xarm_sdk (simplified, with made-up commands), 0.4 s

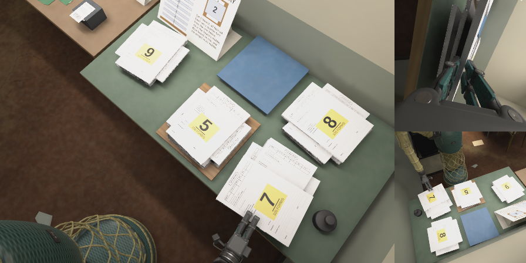R 693 -457 90, 94 14 -33, 32 5 95, 15. Base. Camera 568 -405 1160, 22 28 -93, 67 -74 -7
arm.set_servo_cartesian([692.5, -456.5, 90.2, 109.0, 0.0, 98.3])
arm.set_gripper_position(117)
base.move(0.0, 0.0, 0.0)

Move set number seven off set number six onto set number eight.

arm.set_servo_cartesian([685.1, -457.9, 132.1, 99.3, -0.2, 98.3])
arm.set_gripper_position(0)
base.move(-0.1, 0.0, 0.0)
